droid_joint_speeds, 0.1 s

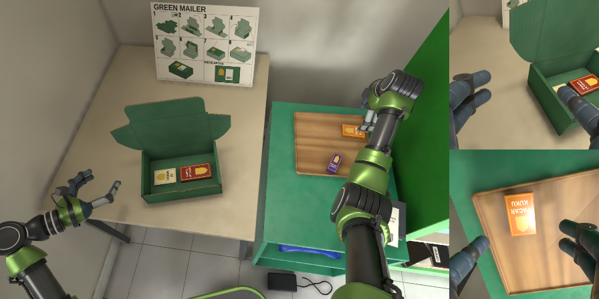R joints 40 44 64 11 -68 163, 628 -648 108, 0 0 -100, -92 40 0, 78, tips 0 -48 145, 12 47 147, -12 47 147. L joints 25 1 113 78 -104 37, 564 214 166, 80 -47 -38, -50 -86 0, 74, tips 0 47 145, 12 -45 147, -12 -45 147. Torso joints 511. Base. Camera 193 -94 859, 49 -7 -87, -21 -98 -4

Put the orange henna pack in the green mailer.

[0.00, -0.02, -0.35, 0.06, 0.35, -0.13, 0.39, 0.000, 0.000, 0.000, 0.000, 0.000, 0.000, 0.000, 0.000, 0.000, 0.00, 0.00, 0.00, 0.00, 0.00, 0.00, 0.41, 0.000, 0.000, 0.000, 0.000, 0.000, 0.000, 0.000, 0.000, 0.000, 0.000, 0.000, 0.000, 0.00]
